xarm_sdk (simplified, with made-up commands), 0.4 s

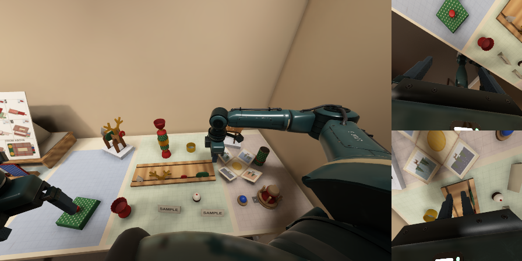R 422 -260 98, 0 0 -100, -92 40 0, 20. L 340 247 218, 0 0 -100, 0 -100 0, 110. Base. Head -24 39. Camera 108 -34 559, 71 -31 -63, -40 -92 0
right.set_servo_cartesian([421.8, -260.3, 98.3, 179.9, -0.1, -113.5])
right.set_gripper_position(158)
left.set_servo_cartesian([340.0, 247.5, 218.4, 180.0, 0.0, 0.0])
left.set_gripper_position(850)
base.move(0.0, 0.0, 0.0)
head.move(-23.5, 39.0)

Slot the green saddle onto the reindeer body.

right.set_servo_cartesian([403.6, -196.6, 72.7, 179.7, 0.3, -109.5])
left.set_servo_cartesian([339.9, 247.5, 218.3, 180.0, 0.0, 0.0])
base.move(-0.1, 0.0, 0.0)
